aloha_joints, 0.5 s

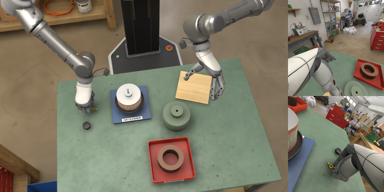R joints 100 67 -123 107 -127 49 -76, 612 -339 17, 0 0 -100, 92 -39 0, 7, tips 16 33 134, 17 64 136, 7 47 80, -11 43 71. L joints 82 50 -57 96 -128 89 -70, 720 110 238, 31 -34 -89, -73 -68 0, 104, tips 8 15 130, 24 -113 135, 7 -118 133, -11 -118 128. Torso joints 692. Base. Camera 1233 -156 1236, -46 5 -89, 17 98 -4
[1.434, 0.871, -0.991, 1.667, -2.243, 1.561, -1.228, 1.00, 0.008, 0.015, 0.130, 0.024, -0.113, 0.135, 0.007, -0.118, 0.133, -0.011, -0.118, 0.128, 1.747, 1.178, -2.139, 1.860, -2.220, 0.858, -1.331, 0.06, 0.016, 0.033, 0.134, 0.017, 0.064, 0.136, 0.007, 0.047, 0.080, -0.011, 0.043, 0.071, 0.692, 0.000, 0.000, 0.000]

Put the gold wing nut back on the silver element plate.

[1.434, 0.870, -0.991, 1.667, -2.243, 1.561, -1.228, 1.00, 0.008, 0.015, 0.130, 0.025, -0.118, 0.132, 0.007, -0.117, 0.133, -0.011, -0.118, 0.128, 1.747, 1.178, -2.139, 1.860, -2.220, 0.858, -1.331, 0.00, 0.017, 0.042, 0.134, 0.018, 0.056, 0.136, 0.007, 0.047, 0.080, -0.011, 0.043, 0.071, 0.692, 0.000, 0.000, 0.000]
